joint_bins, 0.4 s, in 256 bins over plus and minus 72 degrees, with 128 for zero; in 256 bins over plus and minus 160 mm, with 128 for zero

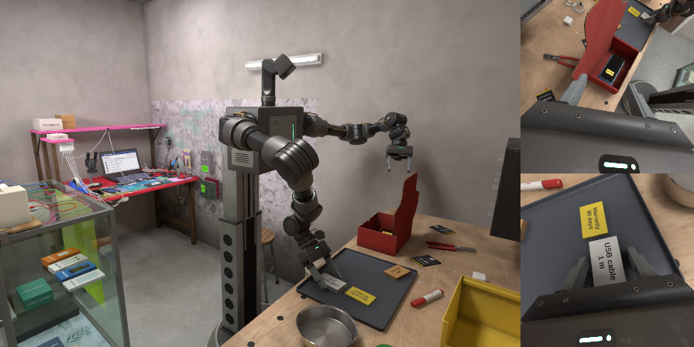R joints 84 23 -146 115 -41 -71 6, 496 -277 21, 69 -13 -71, -18 -98 1, 71. L joints 63 61 -42 94 -81 20 -131, 540 348 286, 20 -68 -71, -96 -29 0, 70. Torso joints 874. Base. Camera 824 -1093 571, -58 78 -23, 80 60 0

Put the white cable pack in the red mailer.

126 130 131 128 126 127 126 72 128 128 128 128 128 128 128 162 128 128 128 128
